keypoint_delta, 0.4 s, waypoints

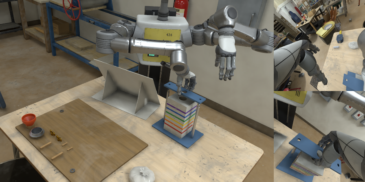R 276 685 1137, 0 100 0, 69 0 72, 48, tips 13 19 134, 25 83 136, 7 83 135, -11 83 131. L 383 490 998, 0 100 0, -2 0 100, 104, tips 9 10 133, 25 -112 135, 6 -113 135, -11 -113 131. Base. Camera 953, 3 52 85, 100 -6 0

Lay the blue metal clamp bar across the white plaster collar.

R500511501510499510490499488t503531492i499482496m500491497r500495499 L500500500501500500501500500 B500500500
